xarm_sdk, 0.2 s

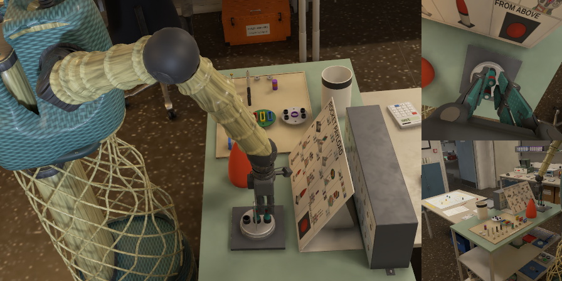R 579 -447 115, -1 0 -100, -21 -98 1, 21. Base. Camera 419 -1479 1349, 2 74 -67, 98 -14 -13
arm.set_servo_cartesian([579.0, -446.7, 115.3, 179.7, 0.3, -12.0])
arm.set_gripper_position(158)
base.move(0.0, 0.0, 0.0)

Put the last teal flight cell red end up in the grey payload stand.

arm.set_servo_cartesian([578.9, -445.9, 151.7, 179.7, 0.3, -12.0])
